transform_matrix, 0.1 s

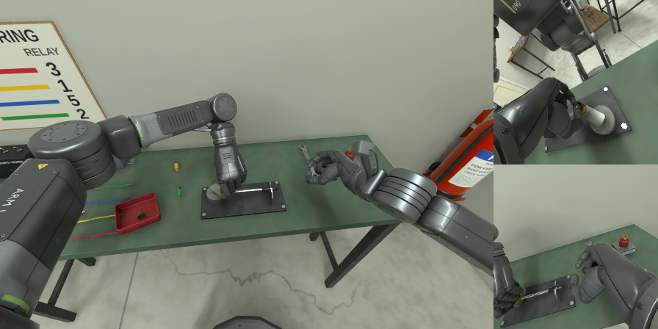R 456 -137 1001, 26 72 -64, 94 -34 0, 5, tips 17 33 106, 18 62 108, 7 44 74, -10 41 66, -21 39 59. L 446 71 924, -1 0 -100, 96 27 -1, 3, tips 18 -33 107, 18 -57 109, 7 -45 63, -10 -43 56, -22 -42 51. Head 2 45. Camera 88 2 1406, 69 2 -72, 3 -100 0
right matrix: 0.219 0.940 0.262 0.456 0.605 -0.342 0.719 -0.137 0.765 0.001 -0.644 1.001; gripper: 0.005; thumb: 0.017 0.033 0.106; index: 0.018 0.062 0.108; middle: 0.007 0.044 0.074; ring: -0.010 0.041 0.066; little: -0.021 0.039 0.059
left matrix: -0.273 0.962 -0.010 0.446 0.962 0.273 -0.005 0.071 -0.002 -0.011 -1.000 0.924; gripper: 0.003; thumb: 0.018 -0.033 0.107; index: 0.018 -0.057 0.109; middle: 0.007 -0.045 0.063; ring: -0.010 -0.043 0.056; little: -0.022 -0.042 0.051
head: 0.031 0.779

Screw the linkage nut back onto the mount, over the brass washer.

right matrix: 0.219 0.940 0.263 0.455 0.606 -0.342 0.719 -0.137 0.765 0.002 -0.644 1.001; index: 0.018 0.061 0.107; middle: 0.006 0.044 0.075
left matrix: -0.579 0.816 -0.009 0.447 0.816 0.579 -0.007 0.071 0.000 -0.012 -1.000 0.923; gripper: 0.005; thumb: 0.018 -0.031 0.107; index: 0.018 -0.059 0.109; little: -0.021 -0.042 0.051
head: 0.030 0.778
